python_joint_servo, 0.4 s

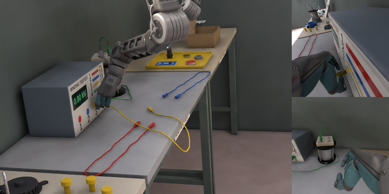R joints -22 72 -74 130 -62 -57 149, 131 -202 942, 14 46 -88, 95 -30 -1, 12, tips 17 28 106, 17 66 108, 7 43 74, -10 40 66. L joints -23 19 -38 102 -33 -79 151, 275 187 825, 40 -18 -90, 2 -98 20, 12, tips 17 -28 107, 17 -66 108, 6 -43 74, -10 -40 66. Torso joints 573. Base. Camera -438 1814 1422, 29 -90 -31, -96 -28 -9
right.servo_j([-0.378, 1.263, -1.293, 2.266, -1.089, -0.990, 2.593])
right.gripper.move(0.012)
right.move_thumb(0.017, 0.028, 0.106)
right.move_index(0.017, 0.066, 0.108)
right.move_middle(0.007, 0.043, 0.074)
right.move_ring(-0.010, 0.040, 0.066)
left.servo_j([-0.402, 0.328, -0.656, 1.784, -0.583, -1.383, 2.627])
left.gripper.move(0.012)
left.move_thumb(0.017, -0.028, 0.107)
left.move_index(0.017, -0.066, 0.108)
left.move_middle(0.006, -0.043, 0.074)
left.move_ring(-0.010, -0.040, 0.066)
torso.move(0.573)
base.move(0.000, 0.000, 0.000)

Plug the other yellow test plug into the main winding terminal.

right.move_thumb(0.017, 0.027, 0.106)
right.move_middle(0.007, 0.044, 0.073)
left.servo_j([-0.515, 0.446, -0.716, 1.971, -0.659, -1.400, 2.609])
left.move_thumb(0.017, -0.027, 0.106)
